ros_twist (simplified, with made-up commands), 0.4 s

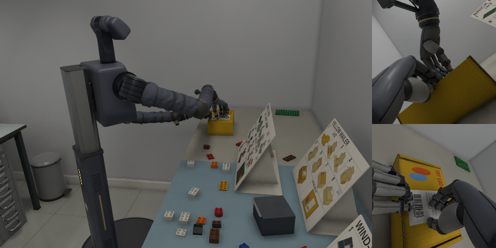R 689 1 97, 6 1 -100, 97 24 6, 22, tips 10 28 124, 21 65 125, 4 65 125, -12 66 122, -28 67 109. L 656 59 78, 69 -56 -47, -28 39 -88, 0, tips 15 -59 114, 21 -62 127, 4 -58 125, -12 -57 122, -27 -60 110. Base. Camera -397 -1396 726, 48 80 -36, 84 -53 -5

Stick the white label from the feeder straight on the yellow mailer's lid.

right_twist: {linear: {x: -0.013, y: 0.013, z: 0.001}, angular: {x: 0.00, y: 0.00, z: 0.00}}
right_gripper: {position: 0.025}
right_thumb: {thumb_x: 0.012, thumb_y: 0.004, thumb_z: -0.001}
right_index: {index_x: 0.000, index_y: 0.000, index_z: 0.000}
right_middle: {middle_x: 0.000, middle_y: 0.000, middle_z: 0.000}
right_ring: {ring_x: 0.000, ring_y: 0.000, ring_z: 0.000}
right_little: {little_x: 0.000, little_y: 0.000, little_z: 0.000}
left_twist: {linear: {x: 0.001, y: 0.001, z: 0.000}, angular: {x: 0.00, y: 0.00, z: 0.00}}
left_gripper: {position: 0.003}
left_thumb: {thumb_x: 0.000, thumb_y: 0.009, thumb_z: 0.001}
left_index: {index_x: 0.000, index_y: -0.004, index_z: 0.001}
left_middle: {middle_x: -0.002, middle_y: 0.000, middle_z: -0.001}
left_ring: {ring_x: 0.000, ring_y: 0.000, ring_z: 0.000}
left_little: {little_x: 0.000, little_y: 0.007, little_z: 0.000}
cmd_vel: {linear: {x: 0.000, y: 0.000}, angular: {z: -0.002}}
